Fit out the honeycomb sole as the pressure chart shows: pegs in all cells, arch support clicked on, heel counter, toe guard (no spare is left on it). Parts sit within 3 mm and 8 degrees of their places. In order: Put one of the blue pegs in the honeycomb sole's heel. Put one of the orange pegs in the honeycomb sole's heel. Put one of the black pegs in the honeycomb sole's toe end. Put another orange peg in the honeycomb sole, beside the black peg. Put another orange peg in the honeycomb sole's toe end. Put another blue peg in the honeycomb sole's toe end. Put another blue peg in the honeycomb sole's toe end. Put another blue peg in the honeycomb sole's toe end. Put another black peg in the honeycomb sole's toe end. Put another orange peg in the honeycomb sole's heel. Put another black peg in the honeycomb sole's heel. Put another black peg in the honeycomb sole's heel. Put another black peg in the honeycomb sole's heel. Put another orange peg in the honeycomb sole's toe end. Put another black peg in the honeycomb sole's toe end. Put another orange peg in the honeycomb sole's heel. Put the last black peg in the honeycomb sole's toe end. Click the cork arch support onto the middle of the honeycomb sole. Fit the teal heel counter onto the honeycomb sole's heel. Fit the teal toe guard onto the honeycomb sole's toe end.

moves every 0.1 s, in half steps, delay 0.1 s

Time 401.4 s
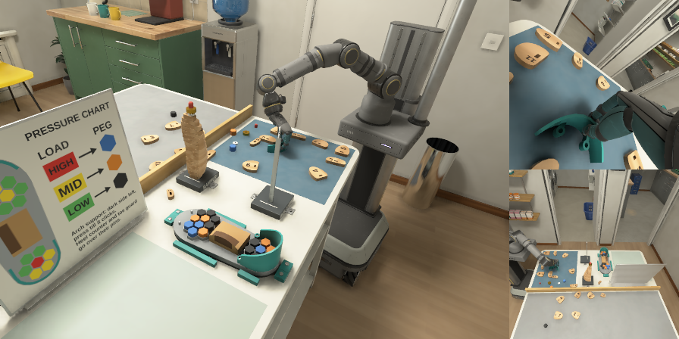C535 R533639491500600500558500419000t513531605i518545606m503544606e584569540

Ri499496498
Ri500495498m500497499
hold
Ri500493498
hold
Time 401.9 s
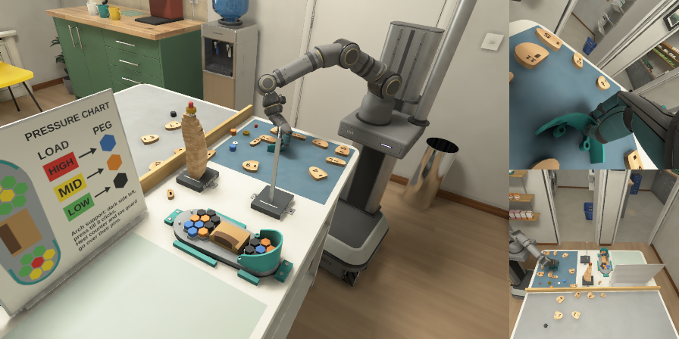C535 R533640491500600500558500419000t513532604i518544605m503544605e584569540

hold
hold
R500478500
R500454498500502500500
R504416493500508500500
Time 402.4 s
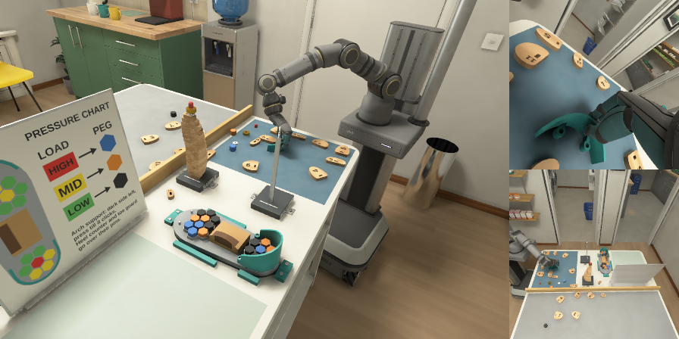C535 R533639491500600500558500419000t513532604i519544606m503544605e584569540

R511388486500516500500
R523370470498528500500
R537368455498538498500
R548374439498542498500
R555386430498544500500
